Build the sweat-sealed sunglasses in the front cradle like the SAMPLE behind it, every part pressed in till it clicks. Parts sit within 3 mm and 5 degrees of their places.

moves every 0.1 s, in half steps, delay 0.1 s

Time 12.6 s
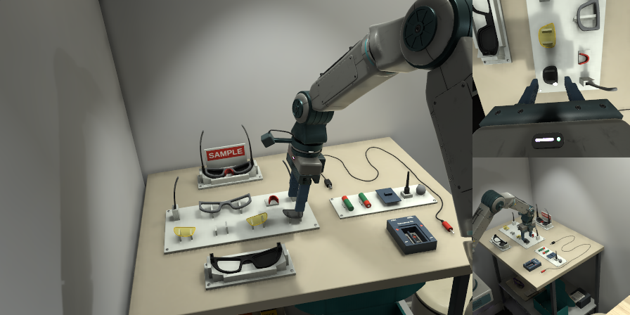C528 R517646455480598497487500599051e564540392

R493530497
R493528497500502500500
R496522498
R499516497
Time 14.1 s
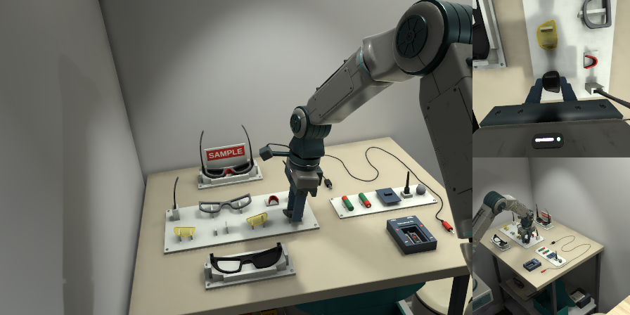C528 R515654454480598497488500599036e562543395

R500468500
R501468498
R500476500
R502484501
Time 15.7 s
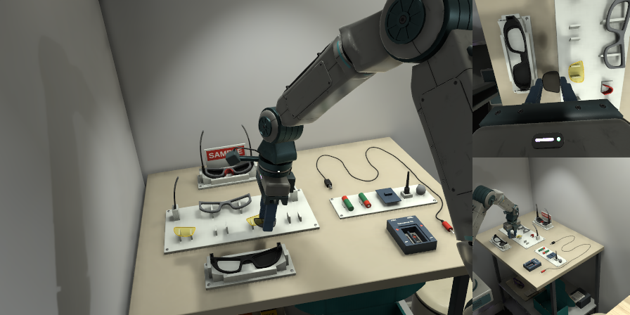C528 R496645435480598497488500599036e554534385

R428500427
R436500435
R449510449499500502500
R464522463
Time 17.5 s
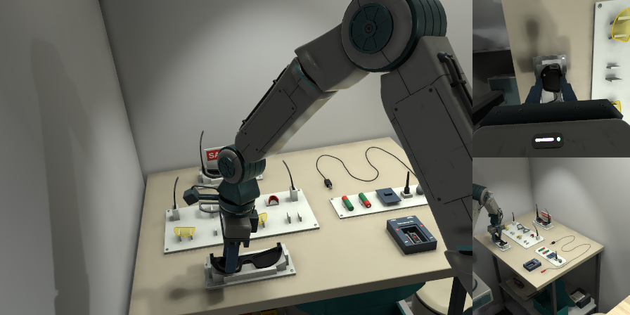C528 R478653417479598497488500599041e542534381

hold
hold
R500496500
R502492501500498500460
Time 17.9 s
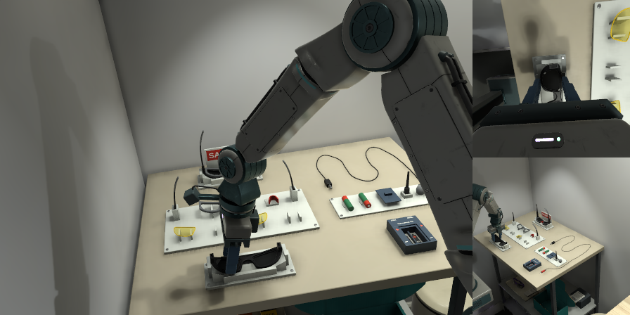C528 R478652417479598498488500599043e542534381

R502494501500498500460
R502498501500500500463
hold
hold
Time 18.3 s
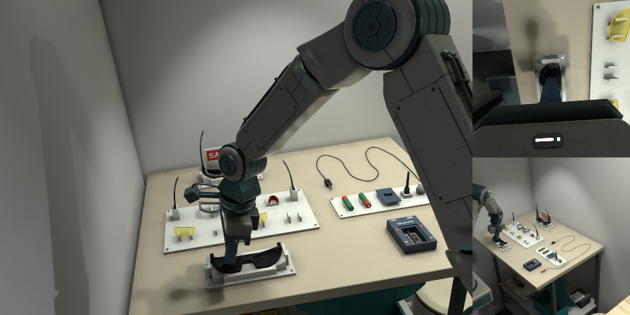C528 R478651417479598498487499599000e542534380

R498508499
R496516498
R496520498
R496520500
R494528499
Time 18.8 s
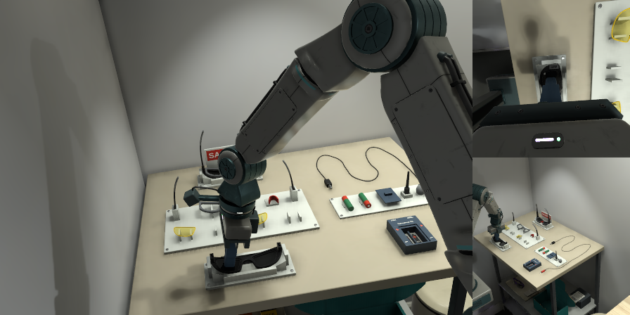C528 R478653417479598498487499599000e541535381

R494534499
hold
R494534499
hold
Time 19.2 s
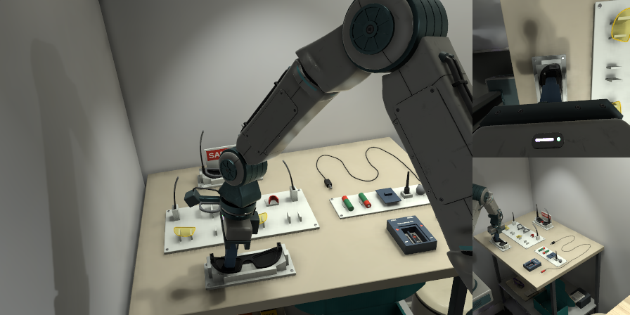C528 R478653417478598499487499599000e541535382

R492532498
R494530499
R496514498
R501494503497502496510
R506466520497514496508
R507444541497530496511
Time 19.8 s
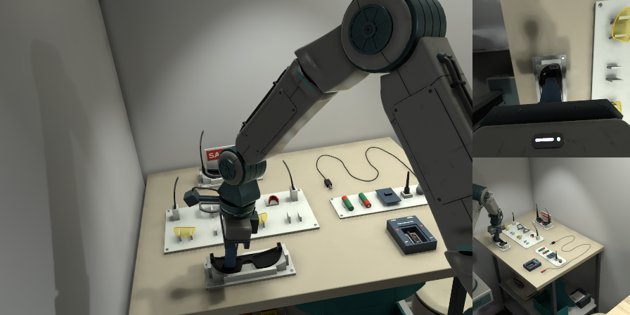C528 R478653417480598498488500599007e541535381

R504458562495550496500
R495484577494562493511
R493498585493568490500
R493500585493568492511
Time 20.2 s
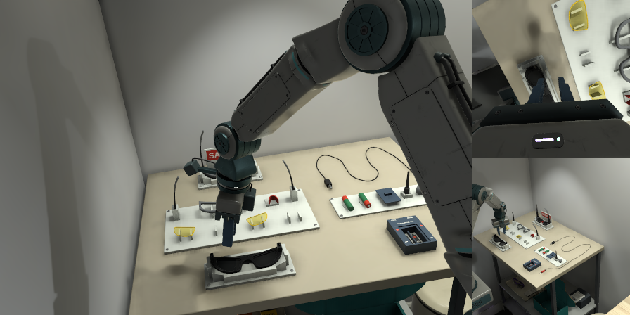C528 R478645429483599501522503598029e539534380

R494500583494568493500
R494500583495568491500
R490500582495568491500
R490500582494568493500
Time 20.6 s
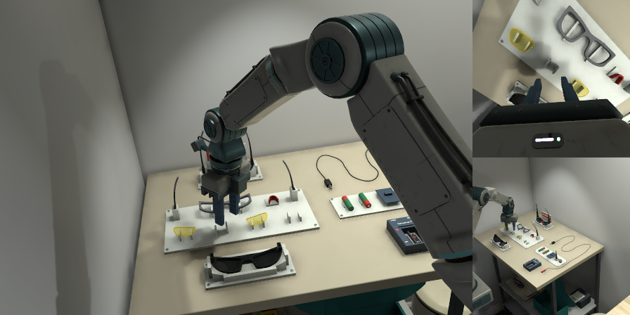C528 R477645448491600503567504574040e529543386

R494500579494566493500
R495500573494562493500
R495502562496552494500
R497504549498540495500
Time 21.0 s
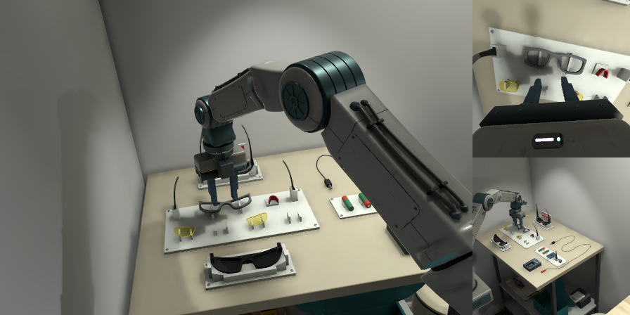C528 R475644465498600501594502533040e521558393

R499508530499524497500
R498514514500512500500
R500510504
hold
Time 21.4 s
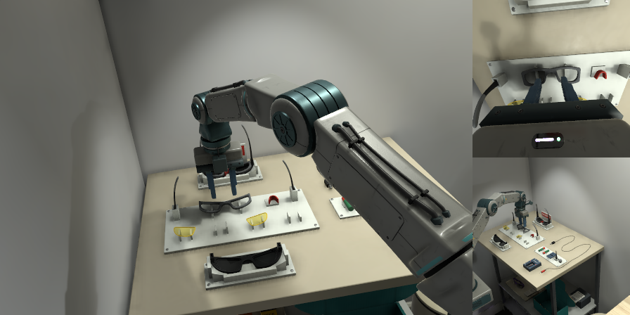C528 R474646472500600500599500512040e518568398

R500500500
hold
hold
hold
R500510500
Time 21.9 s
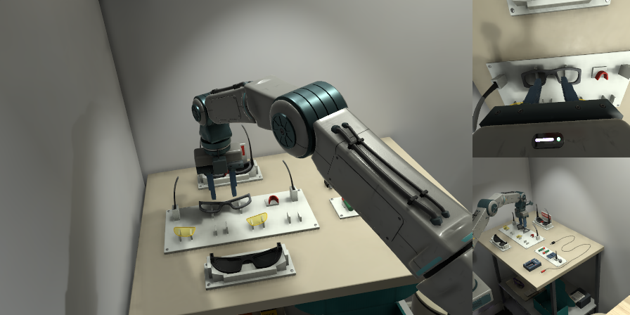C528 R474647472500600500599500512040e518568398

R499522502
R501530503
R502530501
R500524500
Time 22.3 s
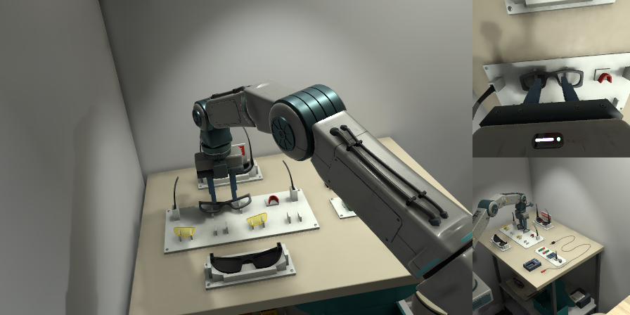C528 R474651472500600501599500512040e518570399

R499514502
R500506500
hold
hold
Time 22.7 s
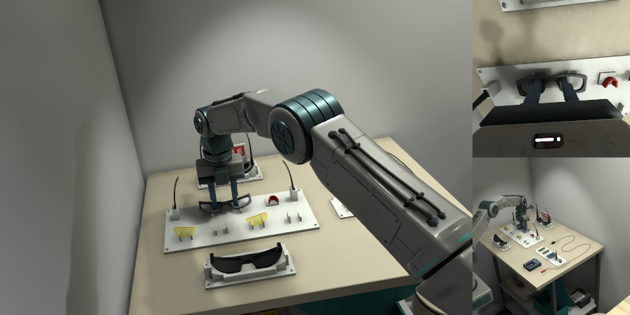C528 R474654473500600500599500512040e517572400

R500500500501500498494
hold
hold
hold
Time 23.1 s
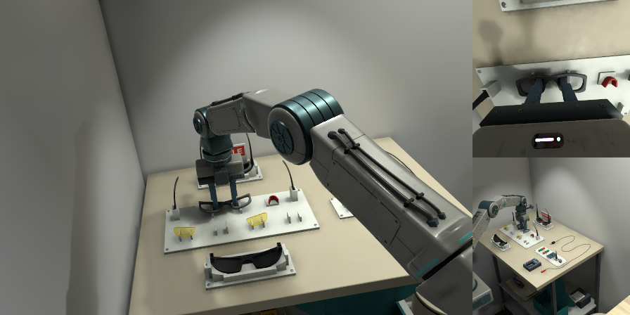C528 R474654473501600501599499512036e517572399

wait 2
R500488500
R500474500
R500464500
R500462500
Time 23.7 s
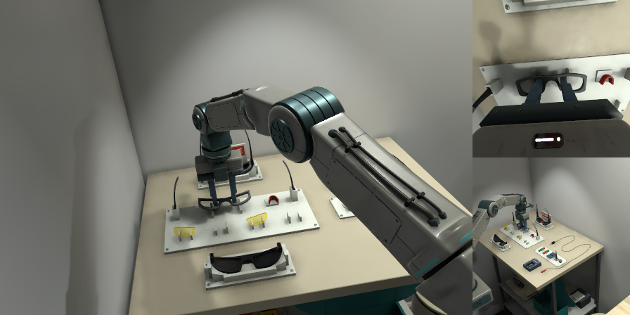C528 R474650473501600501599499512036e517570399

R502472501
R502482501
hold
hold
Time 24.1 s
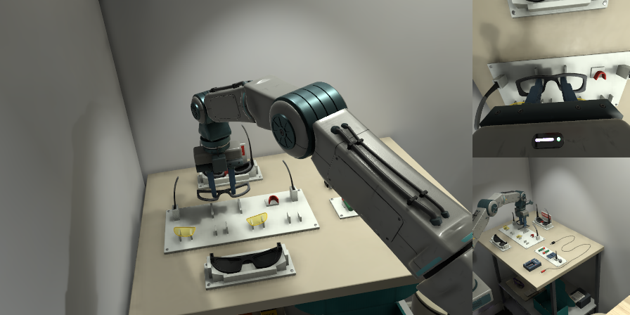C528 R474645473501600501599499512036e518569398

hold
R504500482
R507498461
R513496435
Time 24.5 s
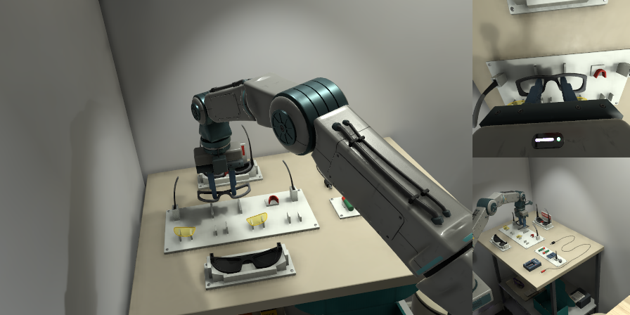C528 R475646470501600501599499512036e518567397

R519498416
R524496401
R523496394497500501500
R525498390497498501500
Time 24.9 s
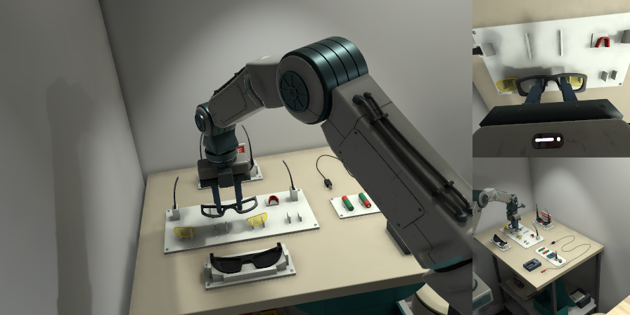C528 R479645451500600501599499512036e521550386

R524498392
R524498396
R523500405
R520510425
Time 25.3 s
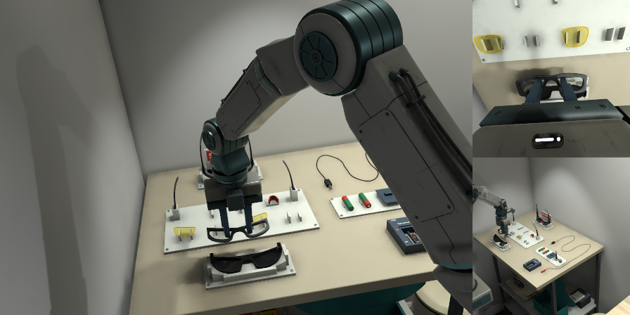C528 R484645428500600501599500513036e526535373

R514520447
R506524472
R501518489
R501510498
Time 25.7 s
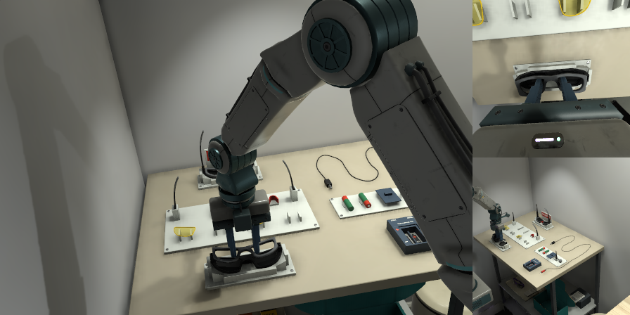C528 R487649419500600500599500513036e527531367

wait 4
R500500500
hold
hold
R500508500
R501516503500502500500e488508503
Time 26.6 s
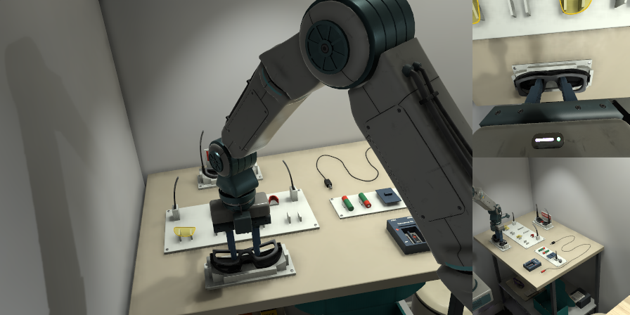C528 R487649419500600500599500513036e527532368

R501518503
R502516501500502500500
hold
R502506501501500498506
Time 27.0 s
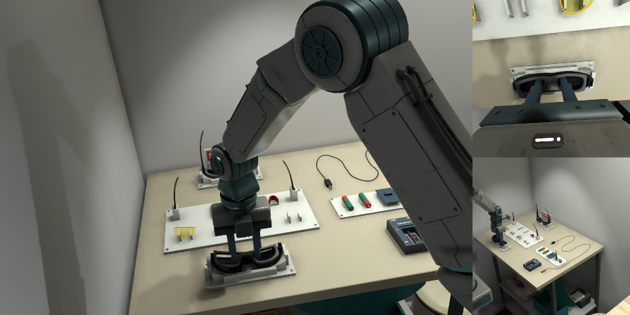C528 R487652419499600500599501512036e525533368

R500502500
hold
hold
hold
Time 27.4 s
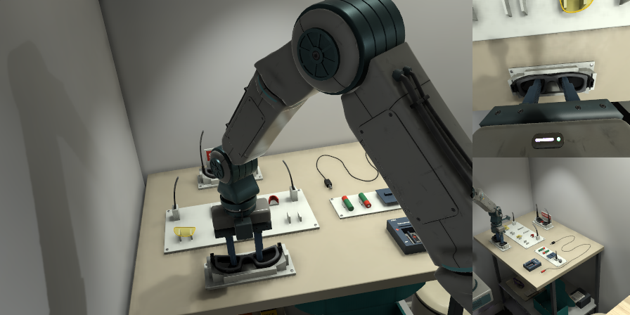C528 R487653419500600500599500512042e525533368

hold
R503490499499502502500
R504482497499502502474
R504484497
hold
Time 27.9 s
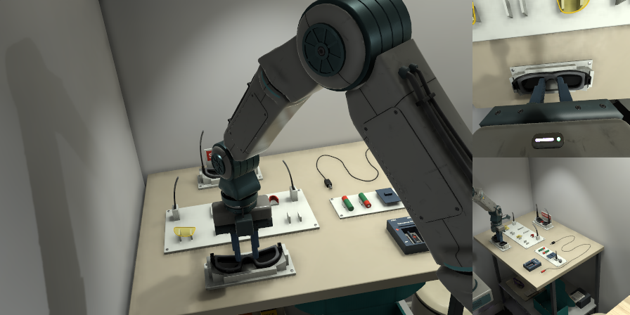C528 R487650419499600500599501511016e526532368

hold
R500502500
R500510500
R500516500
R500520500
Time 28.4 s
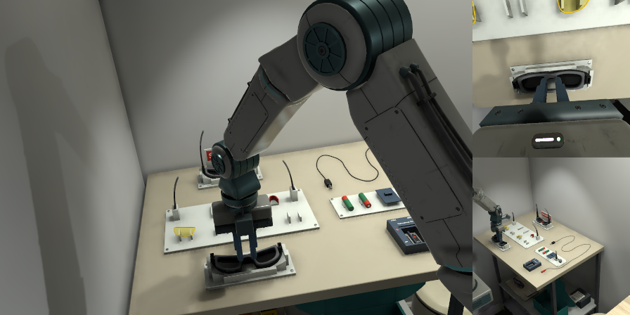C528 R487651419499600500599501511016e526532368

R500524500
R500530500
R500536500
hold
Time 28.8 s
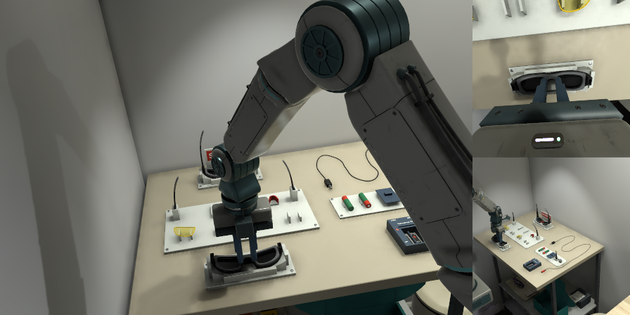C528 R487652419500600500599500511016e525533368

hold
R500520500
R501500503500500500503
R505470518500494500500
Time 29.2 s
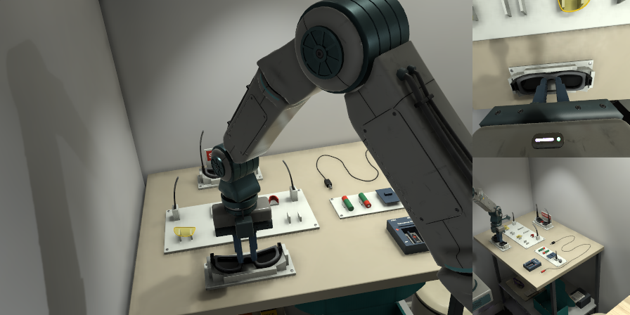C528 R487652419500600500599500511016e525533368

R513444539502484501506
R522454570501470503500
R526482596502460501507
R530498611500456500500
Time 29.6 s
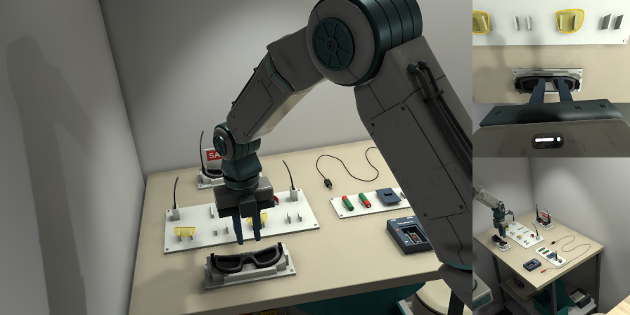C528 R490644427500600500597500523025e530532370

R531500609500454500500
R533498608502454501500
R531498607503454499500
R527500599503458499500
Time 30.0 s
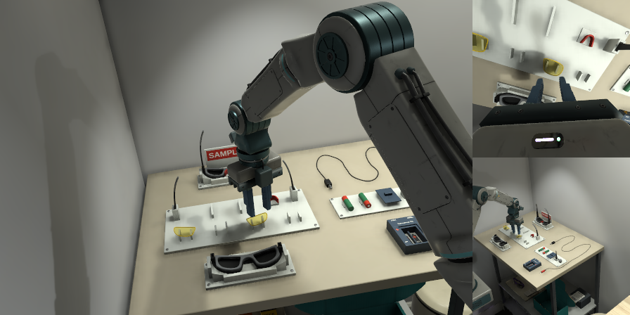C528 R497643454500600500581500558032e534543388

R525500587502462501503
R521502569502470501500
R517504552502478501500
R508510530500486500500
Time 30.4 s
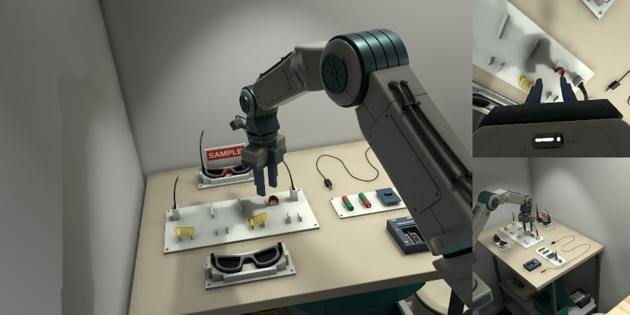C528 R502644471500600501564500577035e537553398

R504514515
R500510504501498498500
R500504500
hold
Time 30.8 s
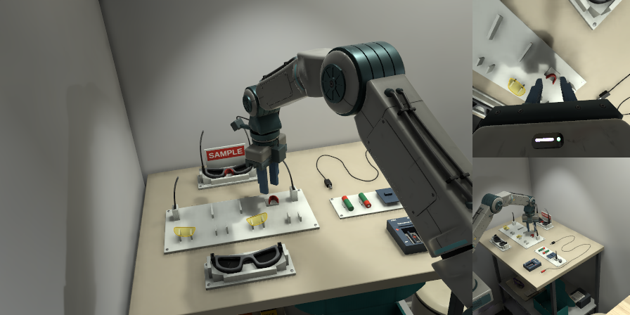C528 R503646474500600501560499580035e537555400

hold
hold
R500510500
R500520500
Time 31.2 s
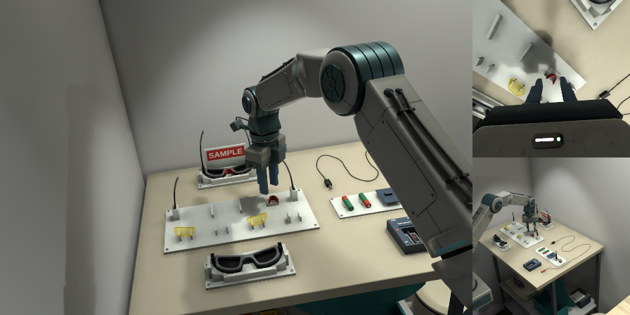C528 R503647474500600501560499580035e537555400

R500528500
R500528500
R498524499
R498516499
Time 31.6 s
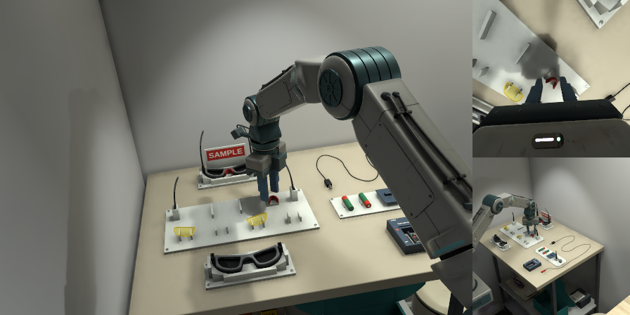C528 R503652474501600501560499580035e537557401

hold
hold
R500500500502500501486
hold
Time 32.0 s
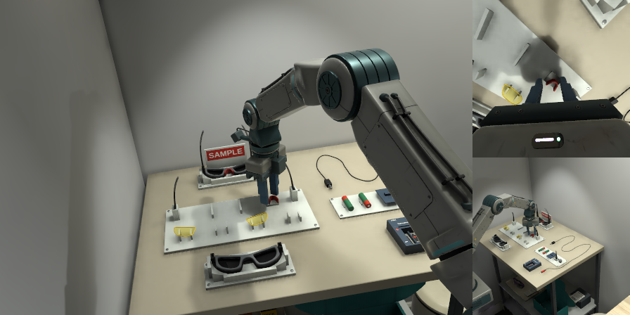C528 R502653474500600501560499580033e536558401

hold
hold
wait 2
R502488501
R502476501
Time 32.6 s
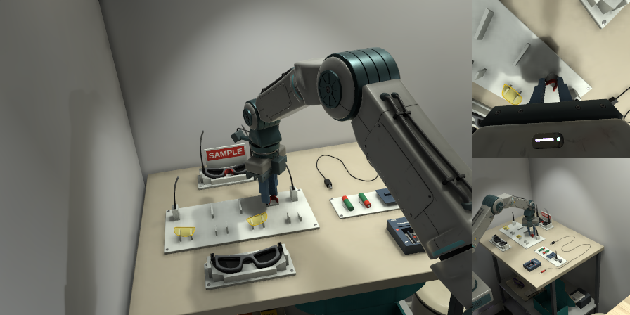C528 R502653474500600502560499580024e536557401

R501468498
R501468498
R500476500
R500484500
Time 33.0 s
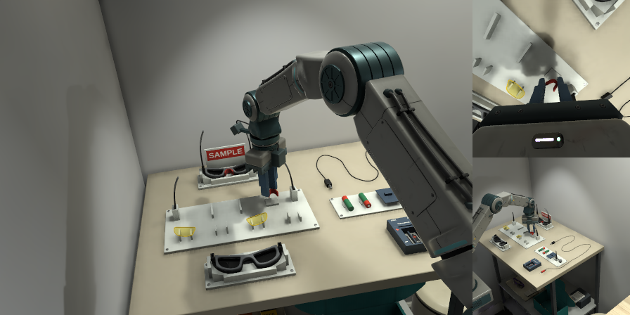C528 R503647474500600502560498580024e537555400

hold
R500498500
hold
hold
R495500482
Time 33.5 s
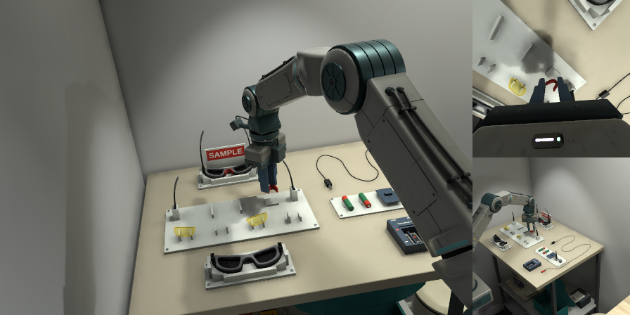C528 R502645474500600502560499580024e537554399

R487498461
R479496433
R472496414
R468496399498498499500
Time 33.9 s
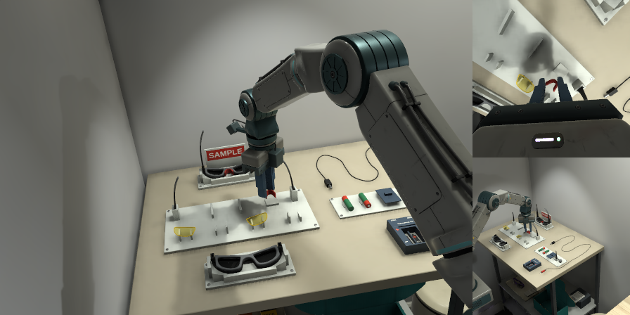C528 R500645466500600502560499580024e537549394

R465494391
R466494389
R466496389
R468496394497498501500
